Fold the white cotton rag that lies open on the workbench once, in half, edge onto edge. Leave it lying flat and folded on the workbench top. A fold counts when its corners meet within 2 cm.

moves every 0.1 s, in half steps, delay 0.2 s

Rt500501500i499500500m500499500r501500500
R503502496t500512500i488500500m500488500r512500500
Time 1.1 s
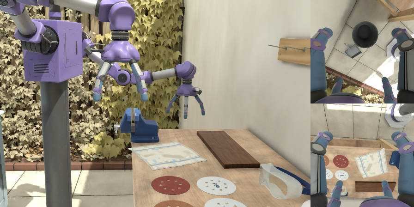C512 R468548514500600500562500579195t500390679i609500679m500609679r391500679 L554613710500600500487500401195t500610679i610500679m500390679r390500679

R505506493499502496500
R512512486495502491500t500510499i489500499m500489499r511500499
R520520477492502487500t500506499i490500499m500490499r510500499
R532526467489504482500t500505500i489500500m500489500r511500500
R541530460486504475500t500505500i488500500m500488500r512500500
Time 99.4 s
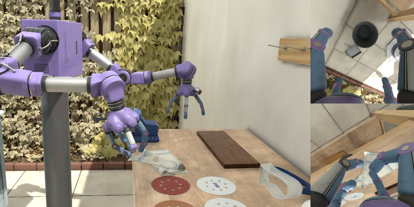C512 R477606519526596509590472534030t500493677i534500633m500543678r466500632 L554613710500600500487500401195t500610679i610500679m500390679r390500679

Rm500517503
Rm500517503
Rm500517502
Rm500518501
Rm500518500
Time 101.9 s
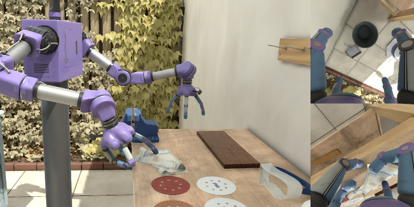C512 R477620522539591515585459532098t500493677i534500633m500610679r466500632 L554613710500600500487500401195t500610679i610500679m500390679r390500679

R499496518
R501492516500500502500
R500488510499500504500
R501484504499500506500
R502480500499500506500
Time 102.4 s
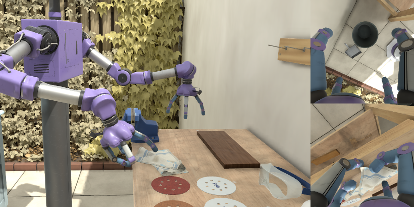C512 R477618526538592514586460532098t500493677i534500633m500610679r466500632 L554613710500600500487500401195t500610679i610500679m500390679r390500679

R502480500499500506500
R502482500497500508500
R504484501497500508500
R504490501497500506500
R502496500
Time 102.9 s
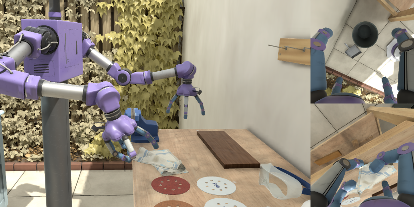C512 R478613526532594512588465533098t500493677i534500633m500610679r466500632 L554613710500600500487500401195t500610679i610500679m500390679r390500679

hold
hold
Rm500497500
Rm500482505
Rm500482505
Rm500482504
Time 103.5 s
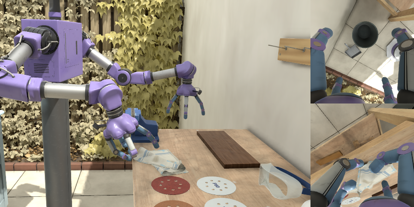C512 R478613526531594512588467533088t500493677i534500633m500600682r466500632 L554613710500600500487500401195t500610679i610500679m500390679r390500679

Rm500482503
Rm500482502
Rm500482501
Rm500482500
Rm500482499
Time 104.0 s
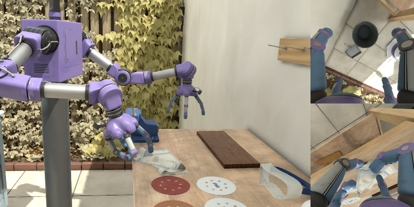C512 R478613526531594512588467533063t500493677i534500633m500575686r466500632 L554613710500600500487500401195t500610679i610500679m500390679r390500679

Rm500485499
Rm500489498
Rm500492498
Rm500494498
Rm500503498
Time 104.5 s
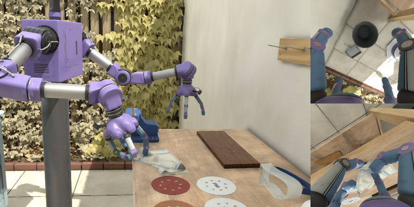C512 R478613526531594512588467533041t500493677i534500633m500554684r466500632 L554613710500600500487500401195t500610679i610500679m500390679r390500679

Rm500490500
Rm500493502
hold
Rm500493501
Rm500493501
Rm500493501
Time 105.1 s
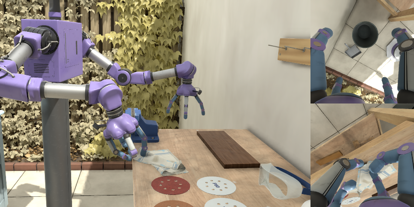C512 R478613526531594512588467533033t500493677i534500633m500545684r466500632 L554613710500600500487500401195t500610679i610500679m500390679r390500679

Rm500492500
Rm500490499
Rm500489498
Rm500488497
Rm500488497
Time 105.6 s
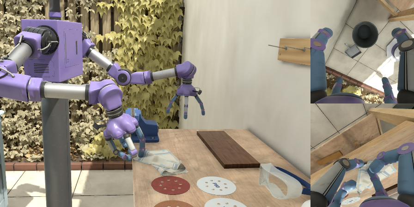C512 R478613526531594512588467533021t500493677i534500633m500533685r466500632 L554613710500600500487500401195t500610679i610500679m500390679r390500679

Rm500488497
Rm500488496
Rm500488495
Rm500488495
hold
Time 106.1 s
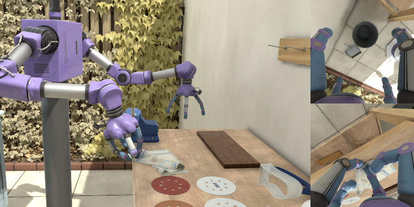C512 R478613526532594512588466533004t500493677i534500633m500516680r466500632 L554613710500600500487500401195t500610679i610500679m500390679r390500679

Rm500493497
hold
R500500500
R500496500
hold
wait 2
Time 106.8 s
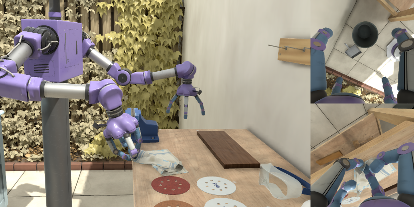C512 R478612526531594512588466533000t500492678i534500633m500511679r466500632 L554613710500600500487500401195t500610679i610500679m500390679r390500679

hold
Rm500492495
hold
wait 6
R505484505499496506500
R513470508496492512500
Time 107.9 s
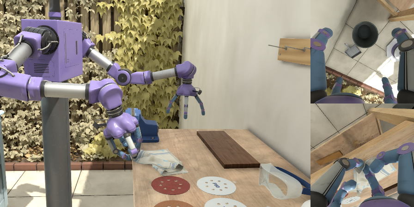C512 R478612526531594512588467533000t500491678i534500633m500510678r466500632 L554613710500600500487500401195t500610679i610500679m500390679r390500679

R522462516494490515500
R525460518493488517500
R531460521491484519500
R533460523491482519500
R538460528488480514500
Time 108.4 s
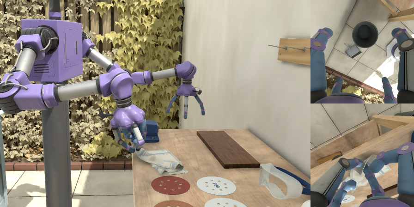C512 R482603529518598510588479543000t500491678i534500633m500510678r466500632 L554613710500600500487500401195t500610679i610500679m500390679r390500679

R544462531484476510500
R549466536479472507500
R551474538479470503500
R549490538482472501500
R543514533489474502500
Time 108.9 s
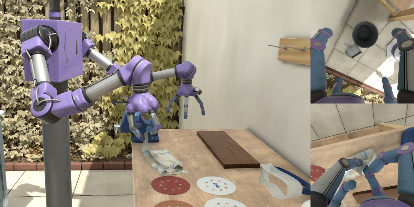C512 R493594538510599499577493563000t500491678i534500633m499510678r466500632 L554613710500600500487500401195t500610679i610500679m500390679r390500679

R538528528497476504500
R529530521501482504500
R520522515499486504500
R511512510
R504504503500498500500
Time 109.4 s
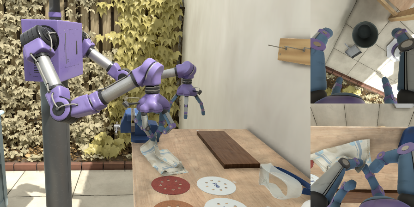C512 R502599544507600497564498577000t500491678i534500633m499510678r466500632 L554613710500600500487500401195t500610679i610500679m500390679r390500679

R500500500
hold
hold
hold
R505508509500494502500
R511514520501490504500
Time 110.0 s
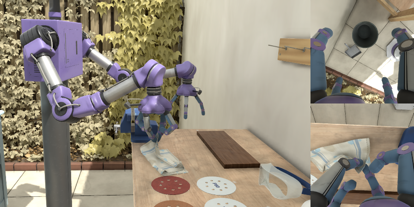C512 R502600545507600497563498578000t500491678i534500633m499510678r466500632 L554613710500600500487500401195t500610679i610500679m500390679r390500679

R516518527501486506500
R517518523501488506500
R516522517503492507500
R517524511503496507500
R515524504501500504500
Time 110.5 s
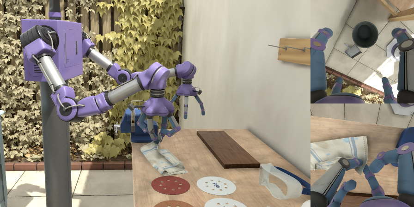C512 R505604550503600499556500583000t500490678i534500633m499510678r466500632 L554613710500600500487500401195t500610679i610500679m500390679r390500679

R514522504
R508520501500500500500
R506516501
R504510501
hold
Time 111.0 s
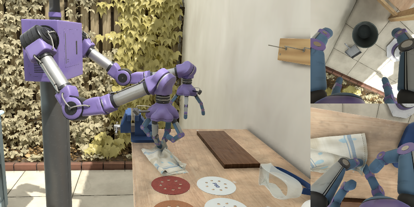C512 R508610551500600500555500583000t500490678i534500633m499510678r466500632 L554613710500600500487500401195t500610679i610500679m500390679r390500679

hold
hold
Rm501507501
hold
Rm501507501
Rm500507500
